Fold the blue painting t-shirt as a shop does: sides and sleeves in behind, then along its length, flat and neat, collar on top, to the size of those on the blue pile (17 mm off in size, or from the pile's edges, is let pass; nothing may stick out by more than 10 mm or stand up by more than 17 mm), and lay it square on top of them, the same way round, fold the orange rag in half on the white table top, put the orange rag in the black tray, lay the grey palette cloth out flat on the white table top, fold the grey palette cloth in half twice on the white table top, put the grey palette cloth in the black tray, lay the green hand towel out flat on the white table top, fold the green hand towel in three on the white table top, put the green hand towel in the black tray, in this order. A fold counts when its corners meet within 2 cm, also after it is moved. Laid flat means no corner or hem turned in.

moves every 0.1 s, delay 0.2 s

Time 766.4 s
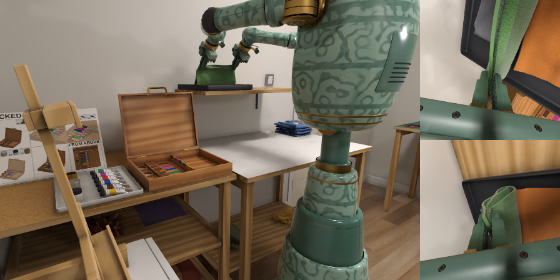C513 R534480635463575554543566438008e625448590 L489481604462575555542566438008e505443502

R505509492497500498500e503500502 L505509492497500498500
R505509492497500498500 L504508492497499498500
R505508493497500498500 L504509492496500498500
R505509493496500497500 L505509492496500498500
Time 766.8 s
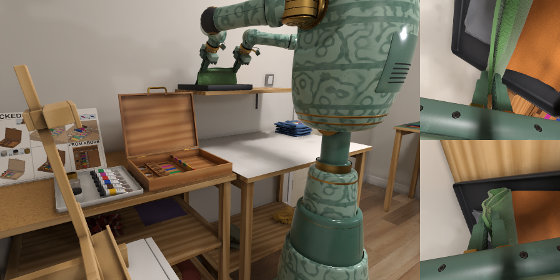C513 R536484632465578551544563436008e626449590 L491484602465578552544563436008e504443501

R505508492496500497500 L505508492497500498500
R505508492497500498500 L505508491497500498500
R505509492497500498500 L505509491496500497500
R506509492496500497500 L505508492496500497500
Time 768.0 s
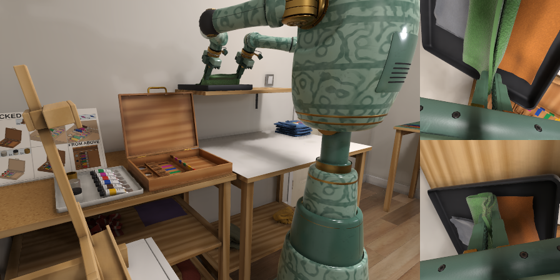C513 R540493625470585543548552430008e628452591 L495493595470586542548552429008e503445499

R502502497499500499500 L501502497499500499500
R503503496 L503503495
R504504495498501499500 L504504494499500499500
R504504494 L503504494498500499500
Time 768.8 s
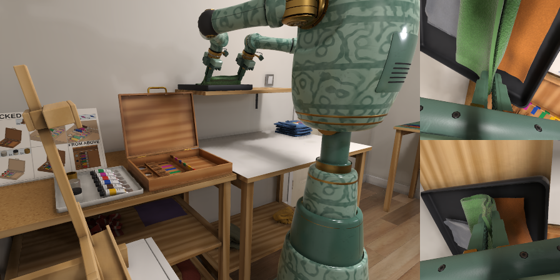C513 R542495622472587541549549428008e629454591 L497496592472587541549549428008e502446498

R503506495497500498500 L503506494497500498500
R503505496497500498500 L503505495497500498500
R502503497 L502503497
hold
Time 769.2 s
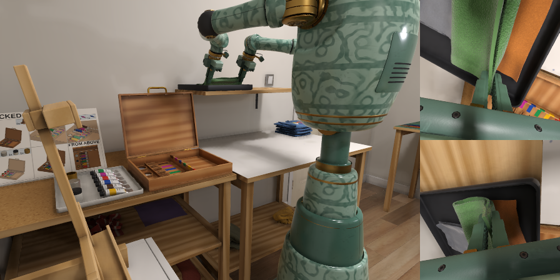C513 R543498621474589537550545426008e629455591 L498498590474589537550545426008e502446498

hold
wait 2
R498494504501500501500 L498495504501500501500
R496489508503500502500 L495490508503500502500
R495487510504500502500 L494487510503500503500
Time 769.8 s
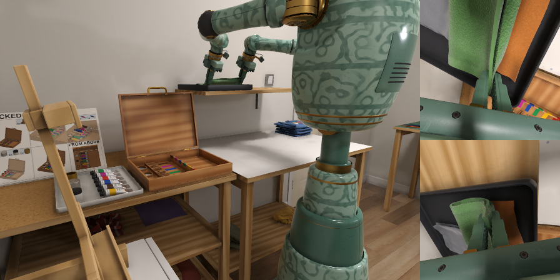C513 R543499620475590536551544426008e629455591 L498499589475590536551544426008e502447498

R494487510504500502500 L494487510504500503500
R495488509504500503500 L494487509504500503500
R495489508504500503500 L495488507503500502500
R496488507504500502500 L496489507503500502500
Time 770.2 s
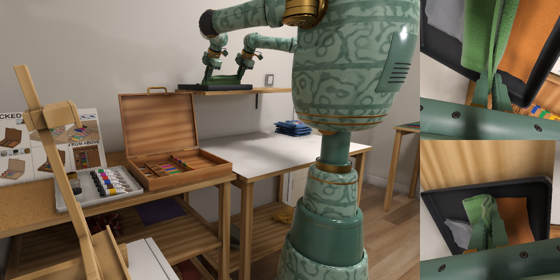C513 R541494624472587540549549428008e627453591 L496494593472587540549549428008e503445499

R496488507503500502500 L495489507504500502500
R496489507503500502500 L495489507504500503500
R496489507504500502500 L496489507503500503500
R496488507504500502500 L496488507503500503500
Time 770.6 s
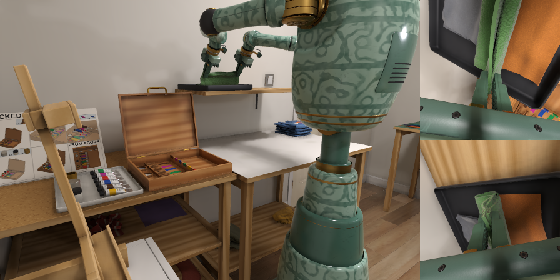C513 R539489627469584545548554431008e627451590 L494490597470584545547554430008e504444500

R496487507503500503500 L496487507504500502500
R496487507503500503500 L496487507504500502500
R496487507504500502500 L496487507503500502500
R496487507504500502500 L496487507503500503500
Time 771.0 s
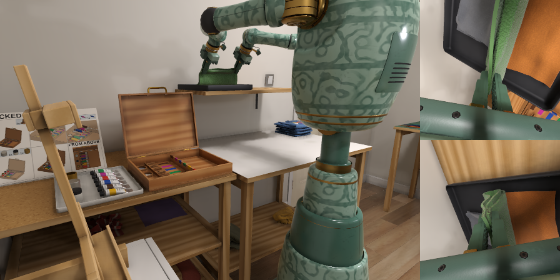C513 R537485631467581548546559433008e626449590 L492485600467581549545559433008e504443501

R496486506504500502500 L496486506504500503500
R497485505503500502500 L497485505503500502500
R498484504502500502500 L497484504502500501500
R499483504502500502500 L498483504503500502500
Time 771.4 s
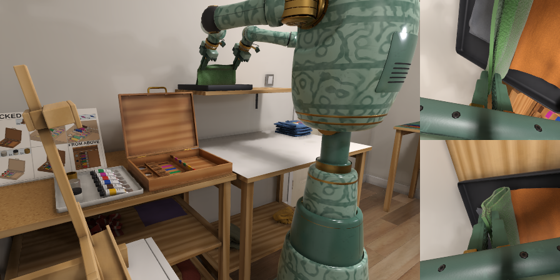C513 R535479634464577552544563436008e625447590 L490479603464577552543564436008e505441502

R499483503503500502500 L499483503
R501485500 L500485499
R503487496 L502487495
R504488494 L504488493
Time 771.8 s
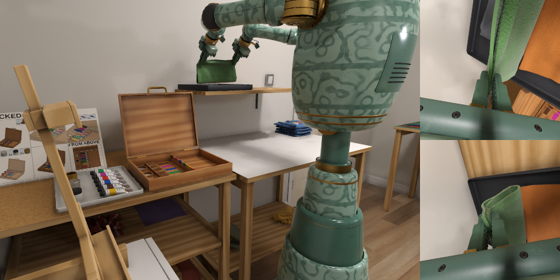C513 R534472636462575555542566438008e624444590 L489473605463575555542566438008e506439503

R504487493 L504487493
R504488493 L504488493
R504489494 L503489494
R503493496 L502493496
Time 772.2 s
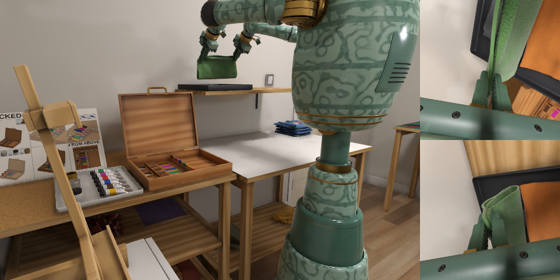C513 R535467634462574555542567439008e626442591 L490467603462575555542567438008e505436501

hold
R501499500
hold
hold
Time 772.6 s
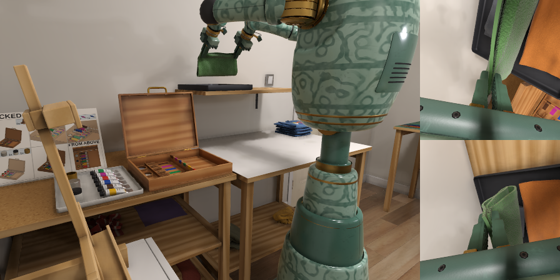C513 R536464632462574555542567439008e627441591 L491464601463575555542566438008e504435500

hold
hold
hold
hold
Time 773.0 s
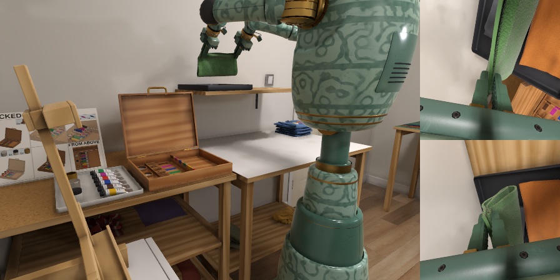C513 R536464632462574555542567439008e627441591 L491465601463575555542566438008e504435500

hold
hold
hold
hold
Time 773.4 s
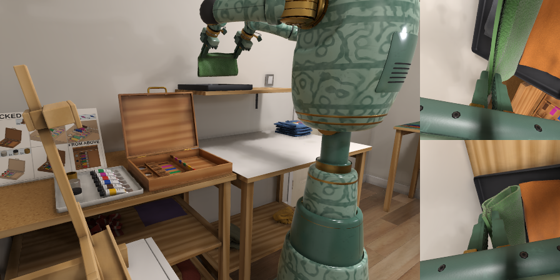C513 R536464632462574555542567439008e627441591 L491465601463575555542566438008e504435500

B499500500
B492498499
B479496497
L503497497501499501500 B465493495
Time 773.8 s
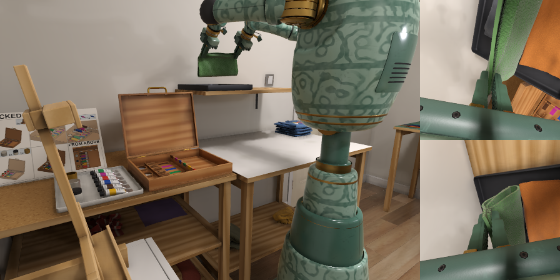C513 R536464632462574555542567439008e627441591 L491465601463575555542566438008e504435500

B453491493
L504495495501500501500 B445489493
Le499497500 B441488491
B441488491
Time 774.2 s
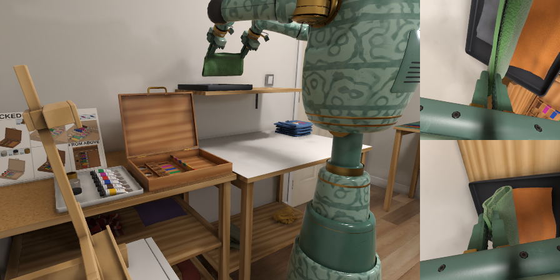C513 R547465624463574555541567438008e638441581 L502465594463575555541567438008e514435492

B444489491
B450491492
B460493494
L498500500 B472495496
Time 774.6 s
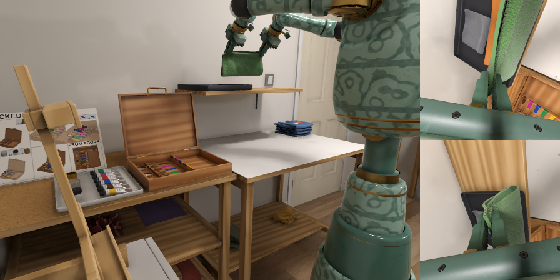C513 R570464608464574557540567437008e659441563 L524464579464574557539567437008e533434477

B486497498
hold
hold
hold
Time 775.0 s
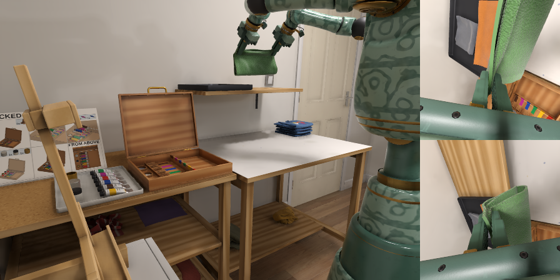C513 R582464598465574557539567437008e670441553 L535464570465574557538567437008e542434469

hold
hold
hold
hold
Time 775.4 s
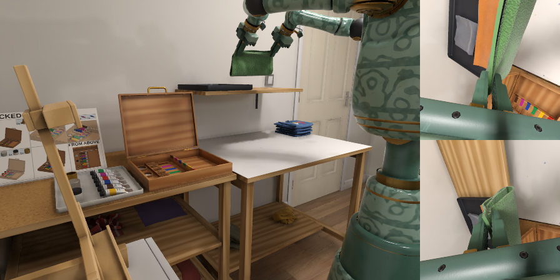C513 R581464599465574557539567437008e669441554 L534465571465574557539567436008e542434469

hold
hold
hold
hold
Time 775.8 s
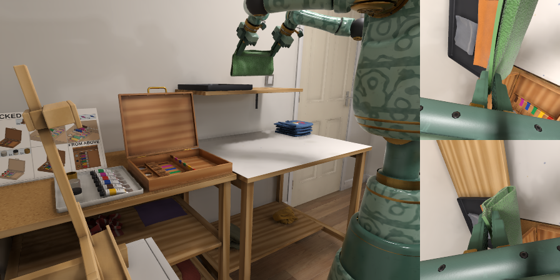C513 R581464599465574557539567437008e669441554 L534465571465574557539567436008e542434469

hold
hold
hold
R505509493 L506509493
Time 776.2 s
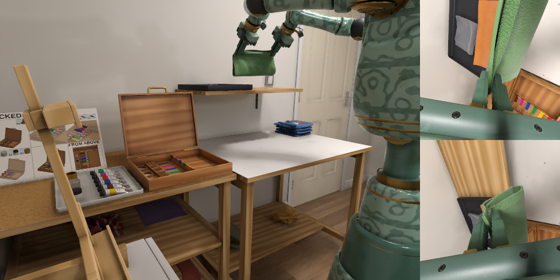C513 R581464599465574557539567437008e669441554 L534464571465574557539567436008e542434469

R510519487500500500500 L511518487
R512523485 L513523484
R512522486 L513522485499500499500
R512523486499500499500 L512523485
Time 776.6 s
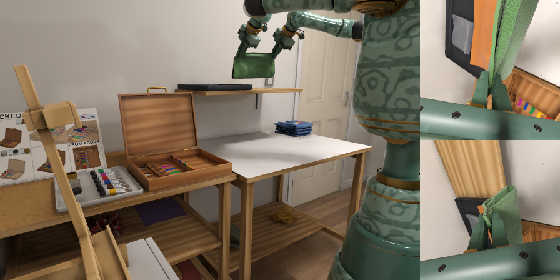C513 R583468597465574557539567437008e672444555 L536468568465574557539567437008e540436467

R512523486 L512523485499499500500
R512524486 L512523484
R512523486 L512523485
R511526489499500499500 L511526488
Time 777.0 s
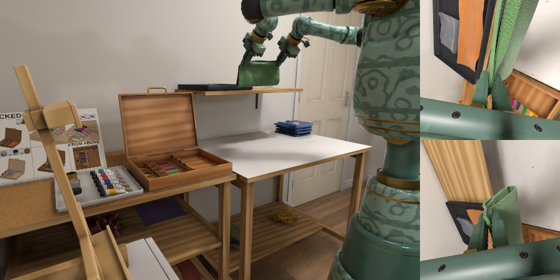C513 R588478591465575556539566436008e679450557 L542478562465575556540566436008e537440463

R509529492 L510529492
R508531493 L508530493
R509530494 L508530494499500499500
R509530493 L509530493
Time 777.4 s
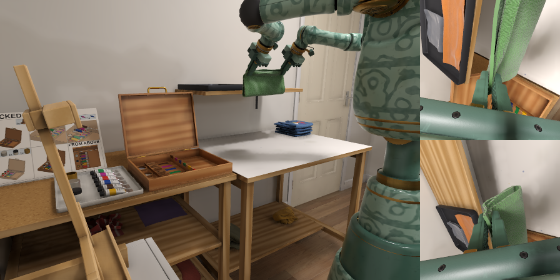C513 R592490586466576556540565436008e683456557 L546490557465575556540566436008e536446461

R509530493 L509530493
R509531493499500500500 L509531493e502513499
R509531494 L508530493
R508530494 L509530493
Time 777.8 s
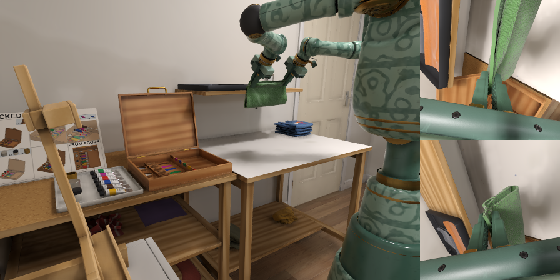C513 R596503583466576556540565436008e687463557 L550503555466576555541565436008e537453460

R509530493 L509530493
R509530493 L509530493
R508530494 L508530493
R507532494e504511496 L506531493
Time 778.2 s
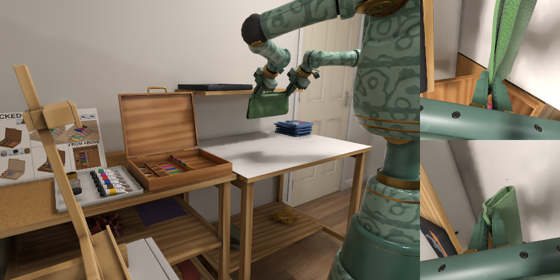C513 R600516581466576555540565435008e691470555 L553516552466576555540565436008e538459460

R506533492 L505533493
R505533492 L505533492
R505533493 L505533492
R505533493 L505532492500501500500
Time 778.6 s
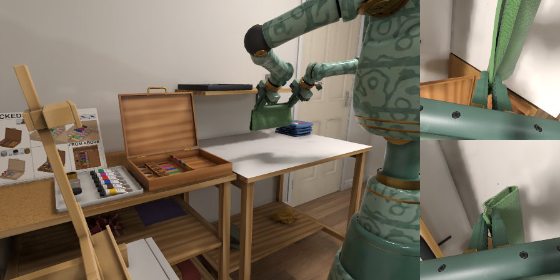C513 R602530578466576555540565435008e693475553 L556530549466576555541565436008e540467460

R505533493500500500500 L504532492e507514500
R505533493 L504532492
R505533492 L504534492
R505532492 L504533493
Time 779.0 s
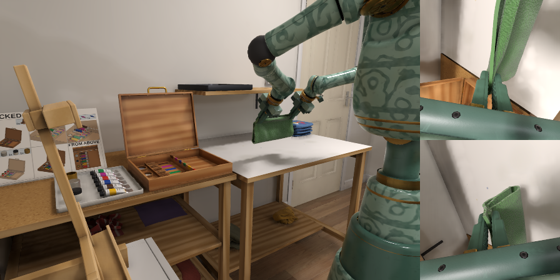C513 R604545575466576555540565435008e693482549 L558545546466576555540565435008e543474459

R505531493 L504530493
R503519496 L503518495
hold
hold
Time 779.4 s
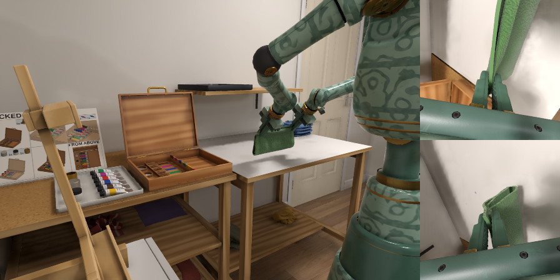C513 R606559572466576555540565435008e692488545 L560559544466576555540565435008e548481458

hold
hold
hold
hold
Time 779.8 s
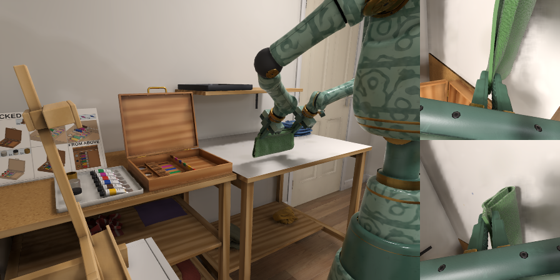C513 R606561572466576555540565435008e692489544 L560561543466576555540565435008e548482458

hold
hold
hold
hold
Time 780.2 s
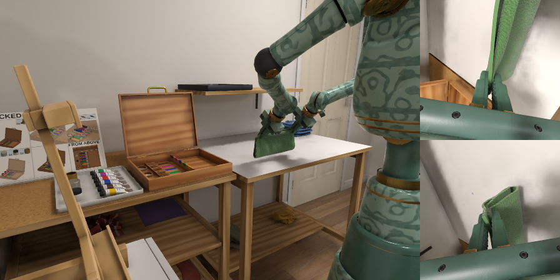C513 R606560572466576555540565435008e692489544 L560560543466576555540565435008e548482458

R502503496 L502503496
R505506493 L504506493
R506508491 L505508491
R506508491 L506507491
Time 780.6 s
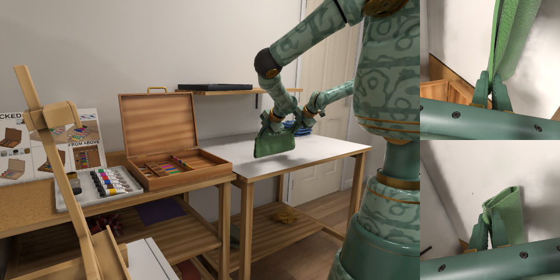C513 R607561571466576555540565435008e692489544 L560561543466576555540565435008e548483458

R505508491 L505507491
R505507492 L505507492
R505507492500500499500e501501499 L504508492
R505507493499500499500 L504507493499500500500
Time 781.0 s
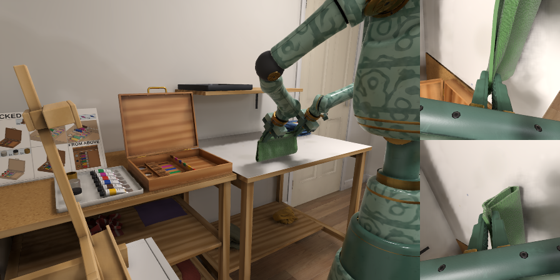C513 R609564568466576555540565435008e693492542 L563564539466576555540565435008e549485456

R504507494 L504507493e502501501
R504508494 L504508494
R504507494 L503507494499500500500
R504508494499500499500 L504508493499500499500
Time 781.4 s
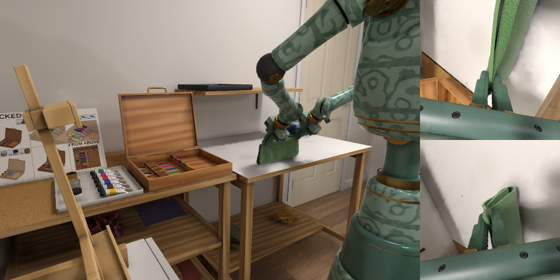C513 R611568565467577554541564434008e694492541 L564568536466577554540564435008e550487455

R504509493498500499500 L504508493499500499500
R505510492498500499500 L505509492498500499500
R506510492498500498500 L506510492497500498500
R506510492497500498500 L505510492497500498500
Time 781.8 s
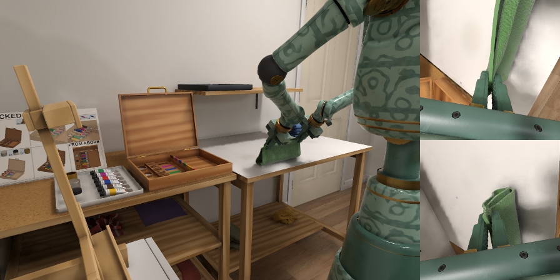C513 R612571562467578553541562434008e694494540 L566571533467578553541563434008e551488454

R505510492497500498500 L505510492497500499500
R505510492497500498500 L505510491497500499500
R505510491497500498500 L505510491497500498500
R505509492497500498500 L505509491497500498500
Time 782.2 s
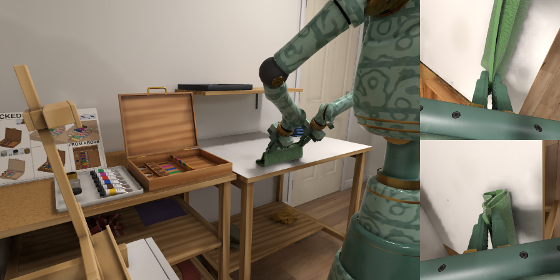C513 R614576559469581550543559432008e694495539 L568576530469581550543559431008e552490454

R505509492496500498500 L505509492497500498500
R505509492496500498500 L505509492496500498500
R505509492497500498500 L505509492496500498500
R505509492497500498500 L504509492496500498500
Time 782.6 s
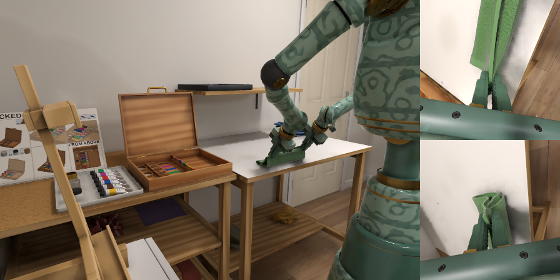C513 R617580556471584546544554429008e694497537 L570580527471584547544555429008e553491453

R505510491496500498500 L504509492497500498500
R505510492496500498500 L505510491497500498500
R506509492497500498500 L505510491497500498500
R506509492497500498500 L505509492496500498500
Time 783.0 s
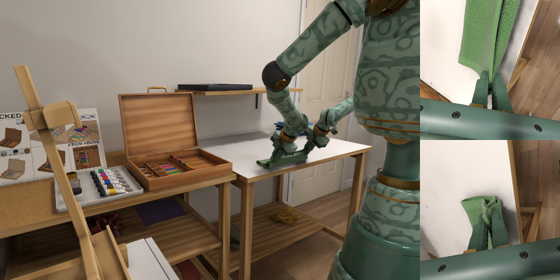C513 R619584552474587542546550426008e694498536 L572584523474587542546550426008e554492453

R505510492497500497500 L505509492496500498500
R505509493496500497500 L505509492496500498500e502500504
R503506495 L503506495
hold
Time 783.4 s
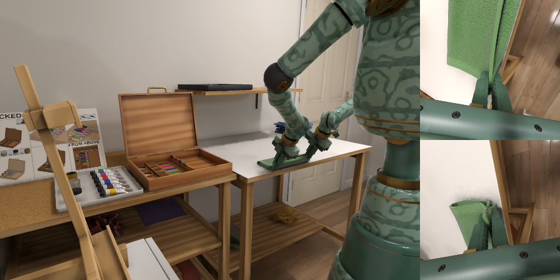C513 R621589549476589538548545424008e694499535 L575588520476589538547545424008e556494453

hold
L500500499
L500500499499500499500
R500502500497500498500 L499502499497500498500
R500503501495500497500 L499503500495500497500
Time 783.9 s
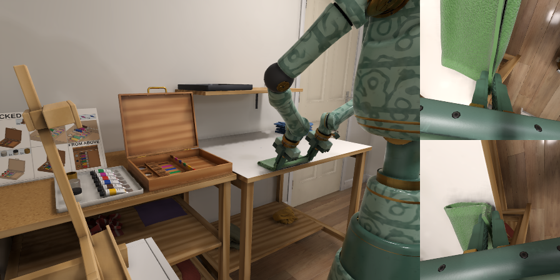C513 R621590548478591536548542423008e694499535 L575590519477590536547543423008e556494454

R500503501494501496500 L499503500493500496500
R500503502494501496500e491494504 L499502501493500496500
R499503503 L499501502
R498502504 L498501503
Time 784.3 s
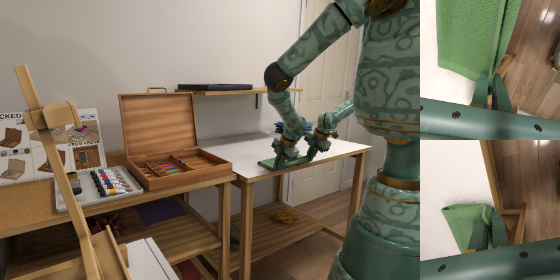C513 R621591548481593531549536421008e692499535 L575591519481593531549537421008e556492456

R498502505 L497501504
R498502505 L497501505
R498502505 L497502505
R498502505 L496502504
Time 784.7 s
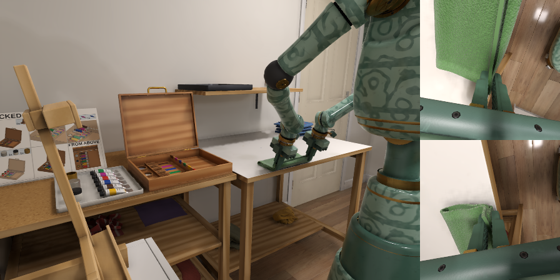C513 R621591549483594528550533420008e689497536 L575591520483594528550533420008e556491458

R498502505 L496502504
R498501505 L497503503
hold
R500501503500500500500 L500501500
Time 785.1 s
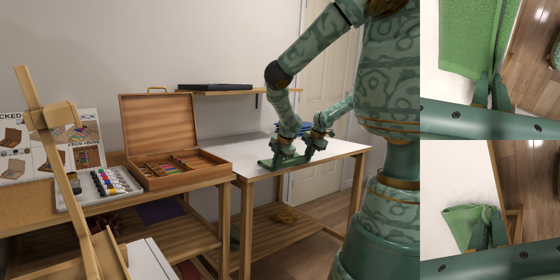C513 R620591550483594528550533420008e688497536 L573591522483594528550533420008e557491459

R500501502
hold
hold
R499501503 L499501500
R499501504 L499501501
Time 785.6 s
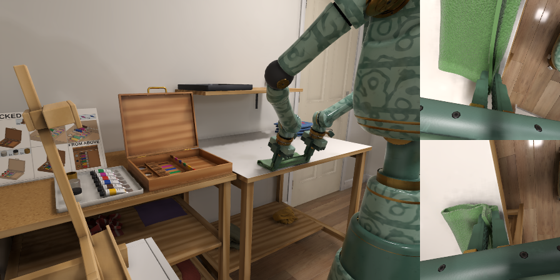C513 R619591551483595528550533420008e688497536 L573591522483594528550533420008e557491459

R499500504500500499500 L499501502499500500500
R499500504499500499500 L499500502
R498501505 L498500502499500500500
R498501505 L498500502
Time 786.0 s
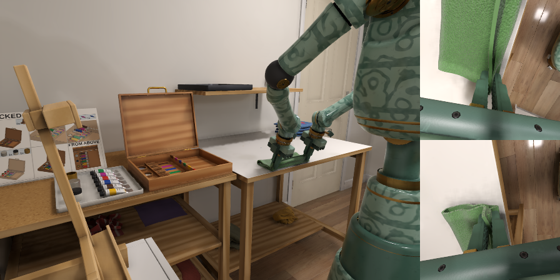C513 R619591551483595527550532420008e687497536 L573591523483595528550532420008e557491459

R498500505 L498500502
R499500505 L498500502
L498500502499499499500
hold
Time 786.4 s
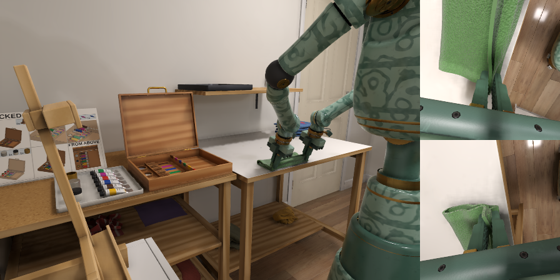C513 R618591553483595526550531419008e686496536 L572591523483595527550532419008e558491460

L500500500500500500500
hold
hold
hold
